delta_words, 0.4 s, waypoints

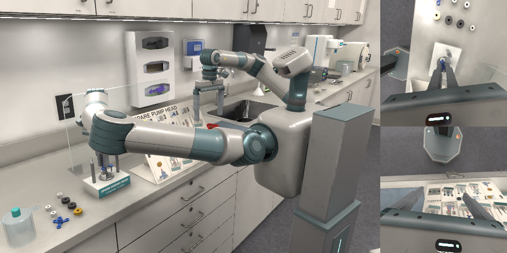R 86 380 1219, 0 100 0, -79 0 -61, 128. L -335 501 977, 0 100 0, -95 0 30, 14. Base. Camera 615, 0 34 94, 100 0 0

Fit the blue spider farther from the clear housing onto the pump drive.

R right 0 tipaway 0 L down 13 close 6 B500500500
